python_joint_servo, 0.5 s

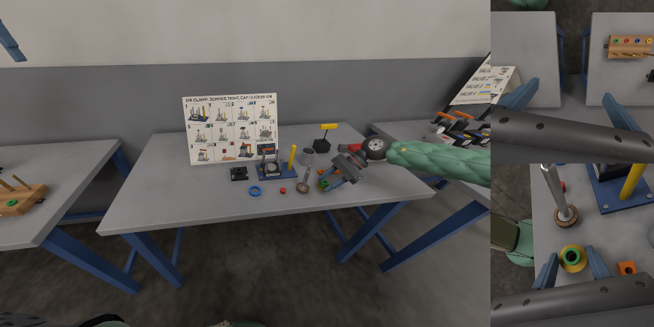R joints 94 69 -106 119 -57 58 -68, 613 -257 27, -15 63 -76, 97 23 0, 47. L joints 12 121 2 100 123 -98 10, 546 655 448, 0 0 -100, 0 100 0, 110. Torso joints 576. Base. Camera 143 10 505, 76 8 -65, 10 -99 0
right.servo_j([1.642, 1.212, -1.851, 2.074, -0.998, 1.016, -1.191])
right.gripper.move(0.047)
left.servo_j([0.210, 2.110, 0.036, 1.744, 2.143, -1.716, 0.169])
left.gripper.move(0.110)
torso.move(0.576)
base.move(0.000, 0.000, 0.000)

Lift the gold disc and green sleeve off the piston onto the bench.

right.servo_j([1.626, 1.210, -1.854, 2.070, -1.009, 1.003, -1.199])
right.gripper.move(0.069)
left.servo_j([0.207, 2.110, 0.037, 1.742, 2.144, -1.716, 0.168])
base.move(0.000, 0.000, 0.001)
